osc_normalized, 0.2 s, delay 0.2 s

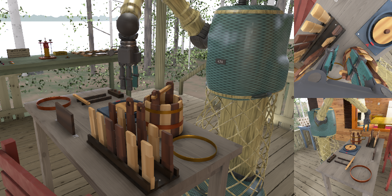R 768 -58 1018, -1 -1 -100, -91 -41 1, 36. Base. Camera 1326 687 1271, -63 -71 -32, -75 66 1

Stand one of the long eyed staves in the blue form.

[0.128, 0.190, 0.032, 0.012, 0.006, -0.223, 0.35, 0.000, 0.000, 0.000]
